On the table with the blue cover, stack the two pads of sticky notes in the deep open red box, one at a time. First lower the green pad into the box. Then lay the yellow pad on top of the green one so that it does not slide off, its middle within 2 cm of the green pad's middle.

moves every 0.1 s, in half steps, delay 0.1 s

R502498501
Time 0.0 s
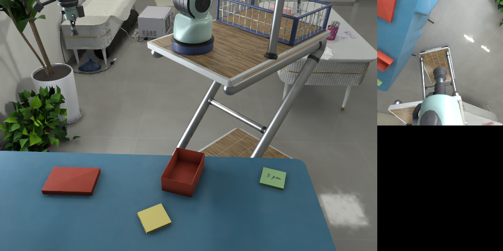C537 R406603514500600500432500573040e473492538

R512500497
R526502490
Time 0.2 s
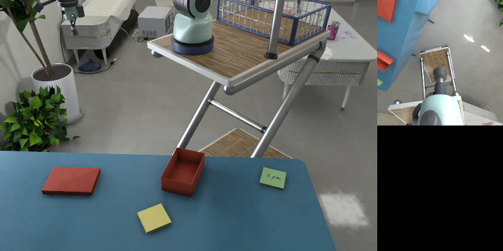C537 R406603514500600500432500573040e473492538

R549506480
R570512468
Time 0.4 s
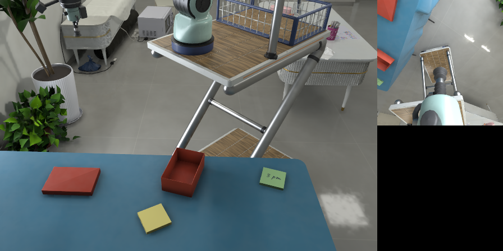C537 R410604512500600500432500573040e474491538

R585516462
R592518460
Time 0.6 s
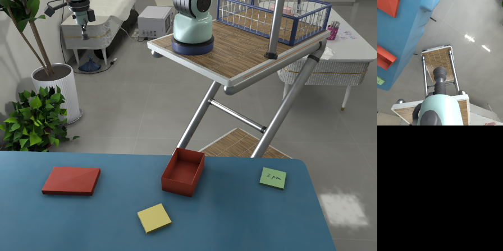C537 R418606508500600500432500573040e478490538

R596520458
R596522458
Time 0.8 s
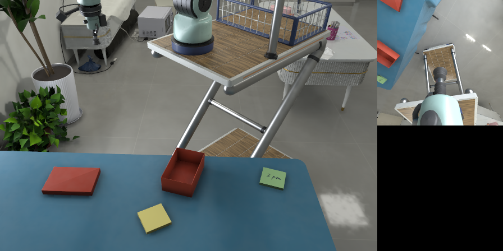C537 R428608504500600500432500573040e482489537

R595524459
R593524458
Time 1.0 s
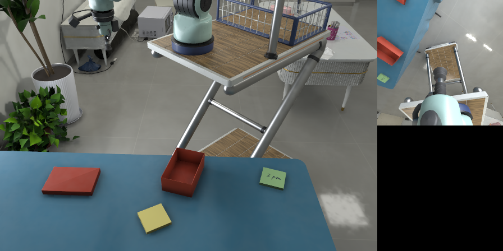C537 R439611499500600500432500573040e485489536

R593526458
R593528458
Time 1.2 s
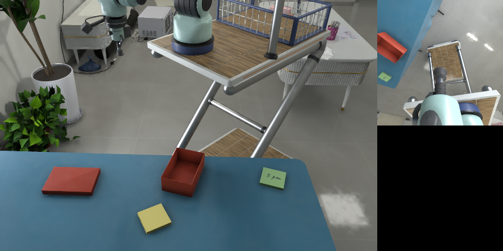C537 R449614494500600500432500573040e489489534

R593528458
R592530460
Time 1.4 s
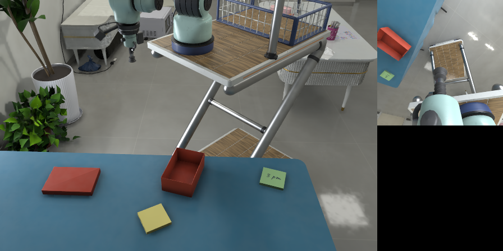C537 R459617489500600500432500573040e491489531

R592530460
R592532460
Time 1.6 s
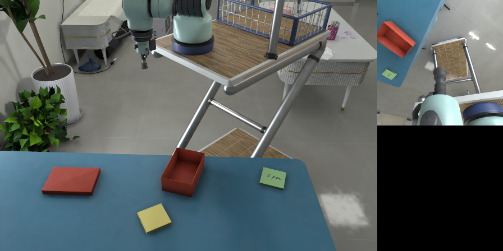C537 R469621485500600500432500573040e494490527

R592532460
R590534459
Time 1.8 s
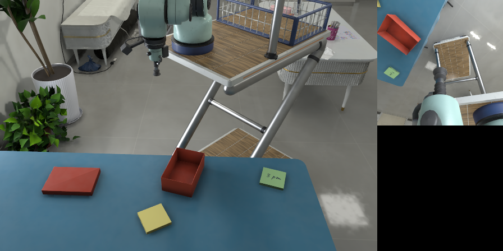C537 R479624480500600500432500573040e498492522

R590536459
R589536460
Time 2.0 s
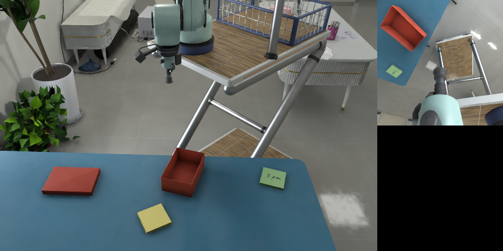C537 R489628475500600500432500573040e503494516

R588538462
R588538462
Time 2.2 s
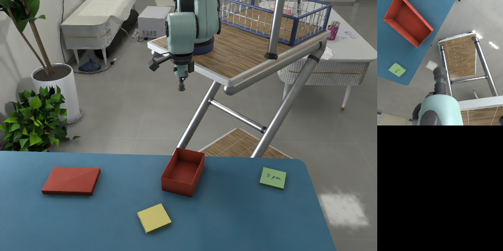C537 R499633471500600500432500573040e508497510

R589540460
R588542462
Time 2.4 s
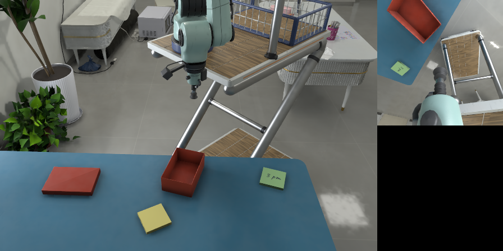C537 R509637466500600500432500573040e515501505

R588542462
R586542460
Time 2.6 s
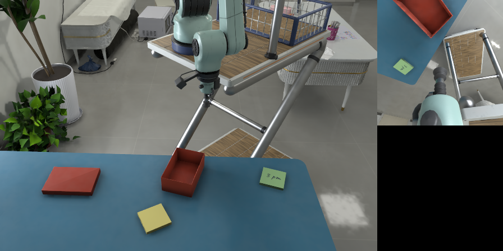C537 R518642462500600500432500573040e522505500

R585544462
R584546464
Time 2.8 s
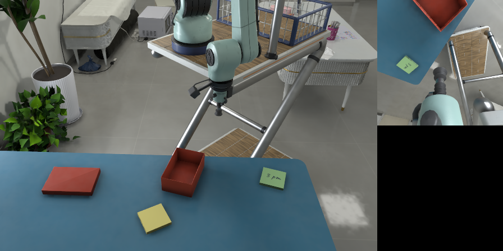C537 R528647457500600500432500573040e529510496

R584548464
R584550464
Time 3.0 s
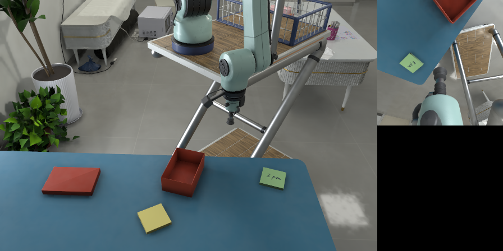C537 R537653453500600500432500573040e536516493

R581552464
R581554464
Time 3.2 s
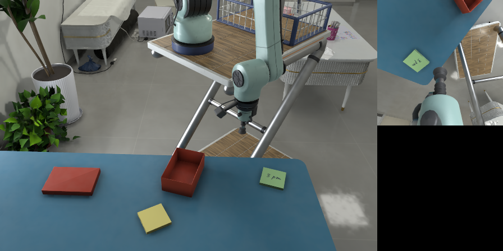C537 R546658449500600500432500573040e542522489

R577558466
R576560468
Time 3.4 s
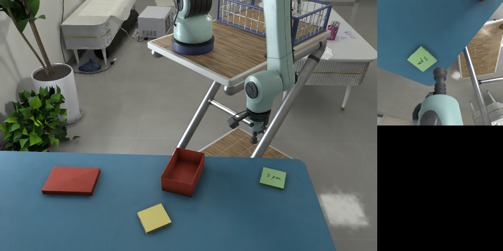C537 R555665444500600500432500573040e548529487

R568558471
R557552476e531562483
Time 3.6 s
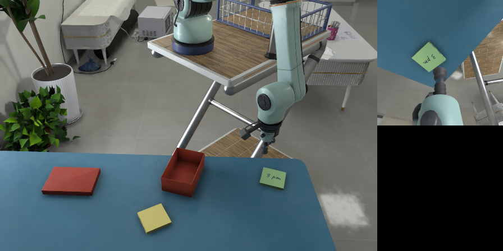C537 R563672441500600501432500573040e554537484

R542542482e520548487
R526528490e513534493
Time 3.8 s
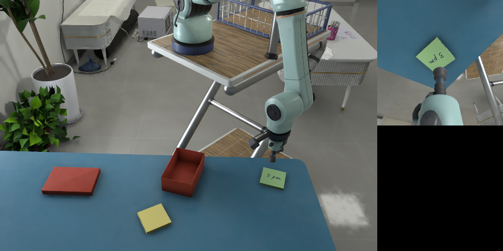C537 R569678438500600500432500573040e557544483

R512514497e508518496
R503504500e501506498
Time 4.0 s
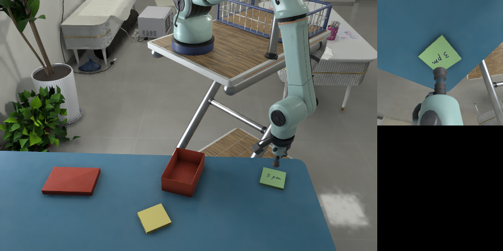C537 R571680437500600500432500573040e559548482

hold
hold
hold
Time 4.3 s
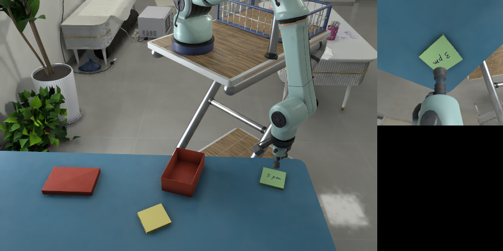C537 R571681437500600500432500573040e559549481

hold
R500496503
hold
R499496504
hold
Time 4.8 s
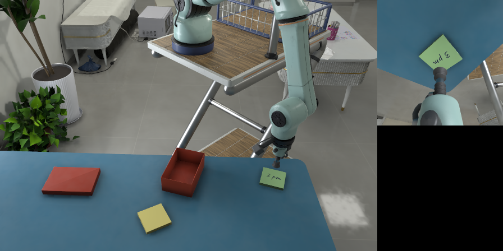C537 R572681437500600500432500573040e559549481

hold
R500500500
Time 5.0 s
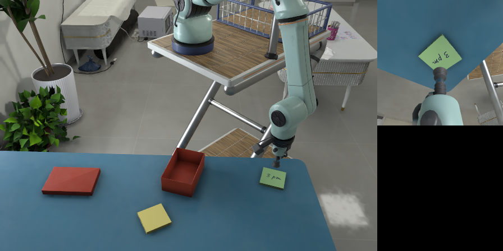C537 R571680437500600500432500573040e559549482

R499510502
R500522503
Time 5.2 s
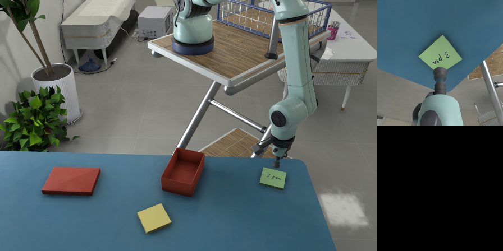C537 R571681437500600500432500573040e559549481

R500536503
R500544503500500500460
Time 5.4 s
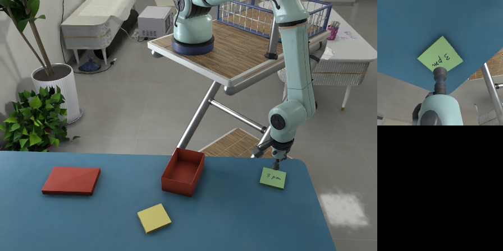C537 R571684437500600500432500573040e560551481

R500538503
R500530503
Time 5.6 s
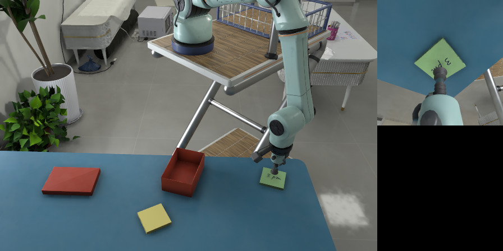C537 R571689437500600500432500573040e561555480

R499522502
R499516502
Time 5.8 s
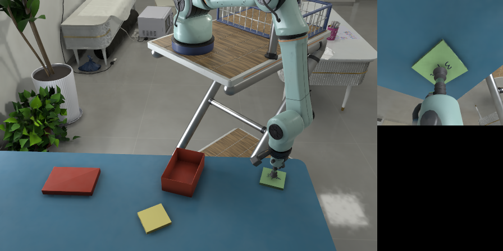C537 R571693437500600500432500573000e561559479

R499512502
R502508501
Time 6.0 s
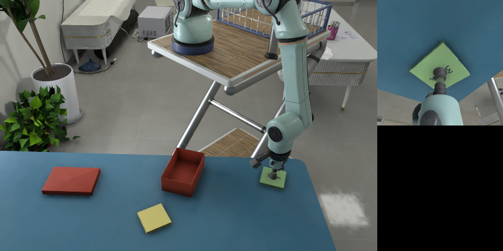C537 R571694437500600500432500573000e562561478

R502504501
hold
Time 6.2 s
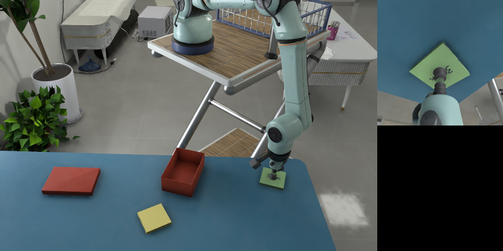C537 R571695437500600500432500573000e562561478

hold
R500490500
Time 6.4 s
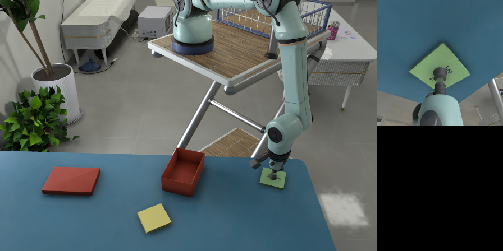C537 R571695437500600500432500573000e562561478

R499474502
R493452502
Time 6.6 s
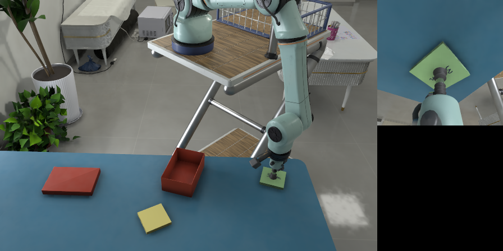C537 R571693437500600500432500573000e562561478

R483436502
R463428502
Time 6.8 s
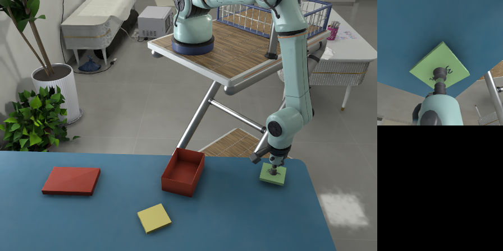C537 R570688437500600500432500573000e561556479

R440430502500498500500
R422444503
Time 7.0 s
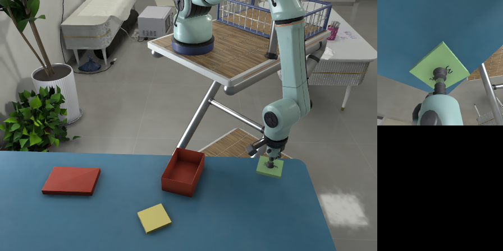C537 R565680437500600500432500573000e558549480

R411460504502498501500
R405476502
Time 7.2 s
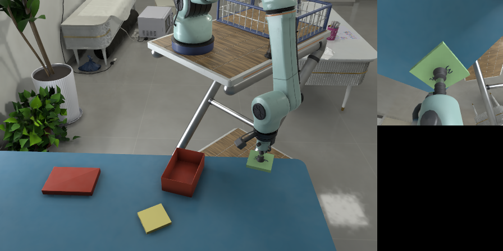C537 R556675438500600500431500573000e552542480

R402488503500498500500
R401494504
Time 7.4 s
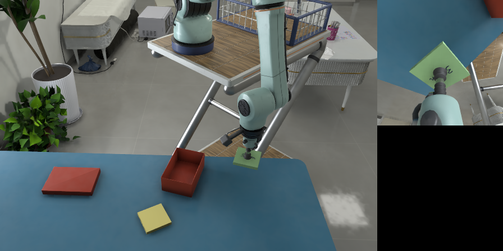C537 R545672438500600500431500572000e545539479

R401498504499498502500
R401498504
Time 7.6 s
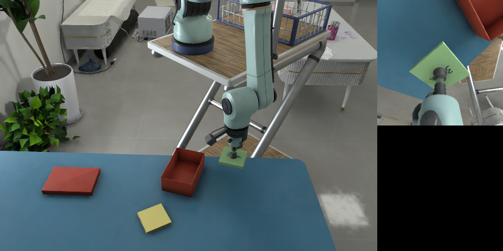C537 R534672438500600500430500572000e538537477

R401498504500498500500
R402502505
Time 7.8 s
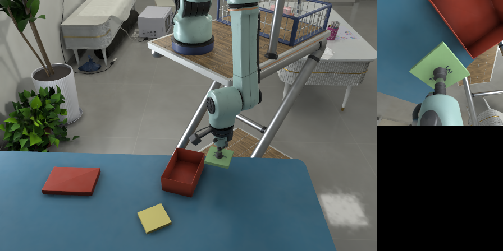C537 R523672438500600500430500571000e531536475

R406504503500498500500
R416504504
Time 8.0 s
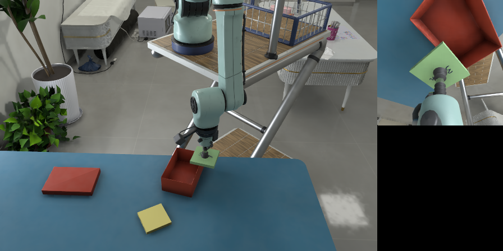C537 R512673439500600500429500571000e523536473

R432506503
R453508502
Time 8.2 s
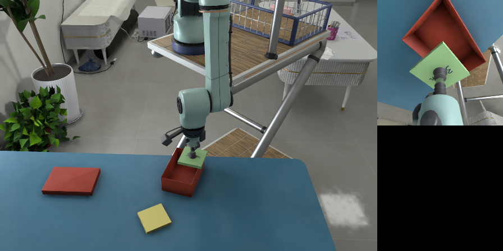C537 R503673439500600500429500570000e515536472

R473510502
hold
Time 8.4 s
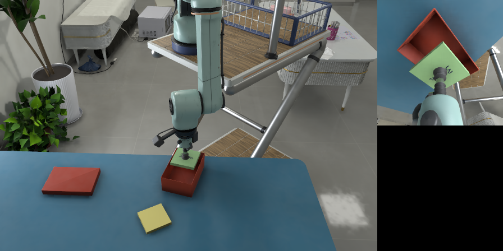C537 R499675439500600500429500570000e511537471

R497500500
hold
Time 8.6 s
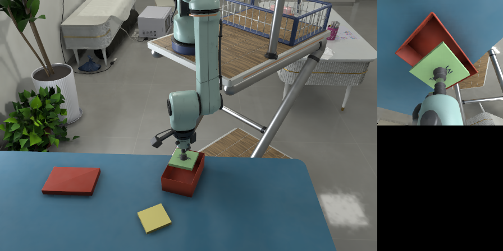C537 R498675439500600500429500570000e510538471

hold
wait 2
R504498501
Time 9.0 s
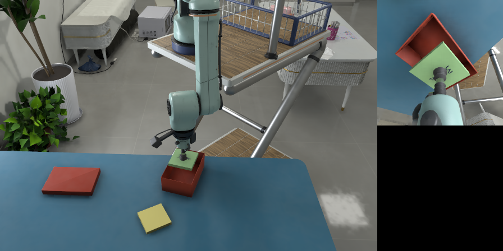C537 R498675439500600500429500570000e510538471

hold
hold
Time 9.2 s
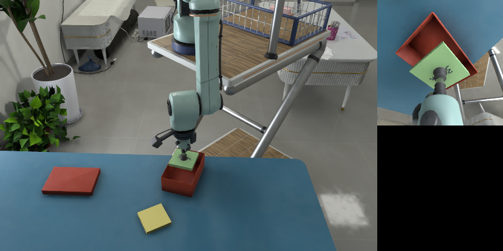C537 R498675439500600500429500570000e510538471

hold
R500514500
R499534502
